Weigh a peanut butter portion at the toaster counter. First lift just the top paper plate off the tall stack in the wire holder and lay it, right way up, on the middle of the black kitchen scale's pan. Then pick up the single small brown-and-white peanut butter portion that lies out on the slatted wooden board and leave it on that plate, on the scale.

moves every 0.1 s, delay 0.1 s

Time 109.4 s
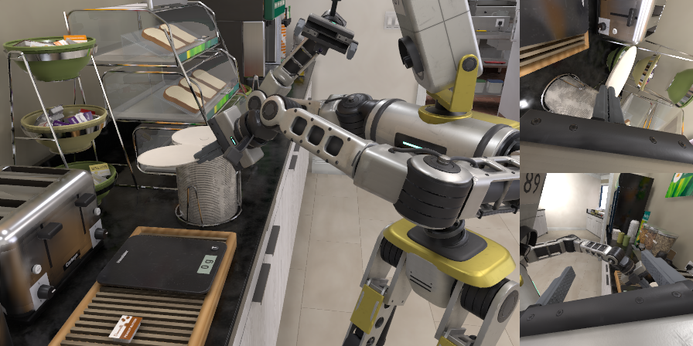C523 R533528490480507402409462516110e501580561 L467583459424553539451415520000e558564388

L494545461501491500500e510524480
Re499500499 L494547462501492500500e510524482
L495544465501492500500e509524487
L496540469500493500500e508523490
L497529477500495500500
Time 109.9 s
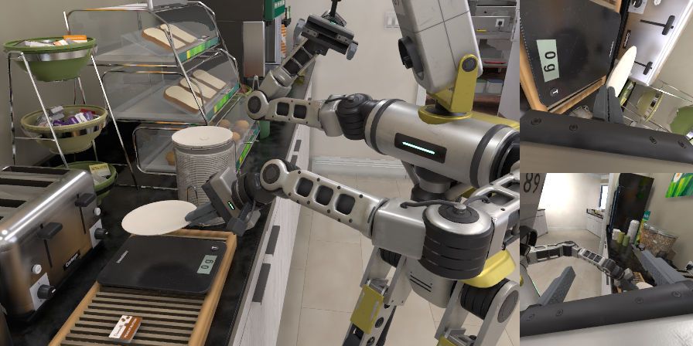C523 R532528490480507402409462516110e501580561 L464607439419553527448415510000e564577378

L498519485500497500500
L499510492500498500500
hold
hold
hold
hold
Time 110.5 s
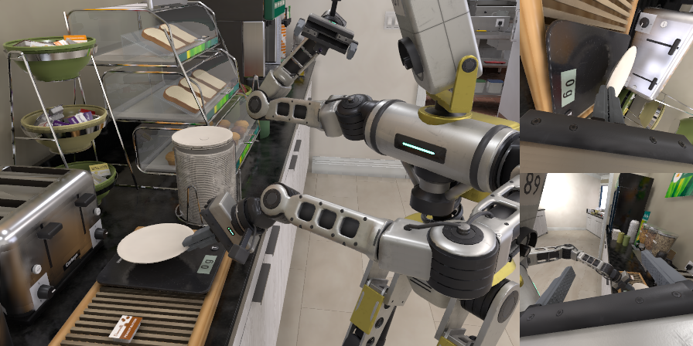C523 R533528490480507402409462516110e501580561 L464614433418553524448415508000e566583376

L498508498
L497515496
L498515497
L500510499500500500518
hold
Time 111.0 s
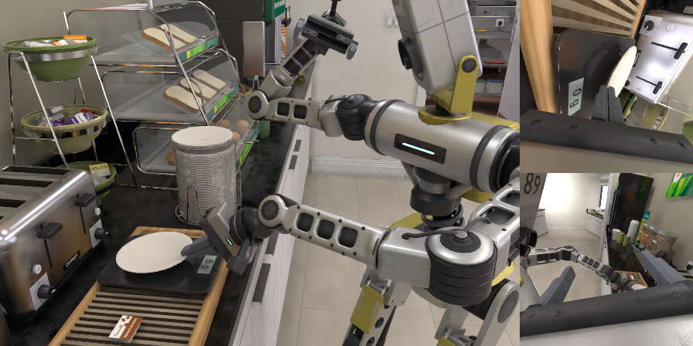C523 R532528490480507402409462516110e501580561 L463619432418553524448415508002e566586376

hold
hold
L500500500
hold
hold
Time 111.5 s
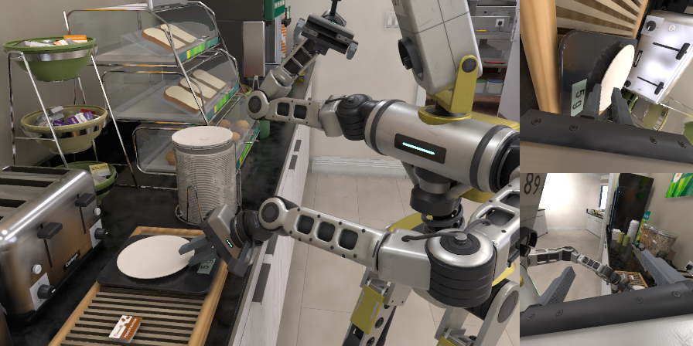C523 R533528490480507402409462516110e501580561 L463620432418553523448415508018e566587376

hold
L506499498
L512498496500500500503
L514494491496502501500e510491487
L510489486491505501508
L498486480483510502500
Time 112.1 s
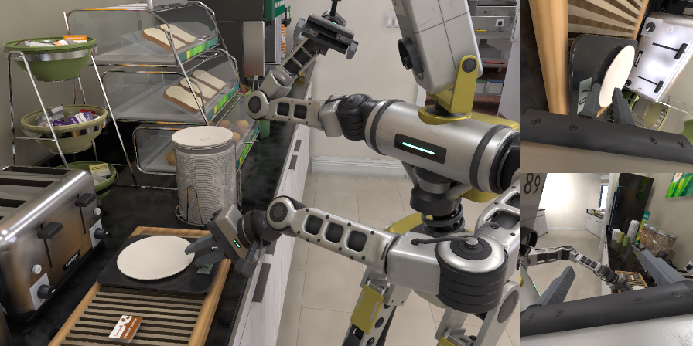C523 R533528490480507402409462516110e501580561 L467619430418553523448415510021e569586373

L487487475475514503509
L481487473472516504500
L481489472472516503508
L481493472472517503500
L481497472472518503509
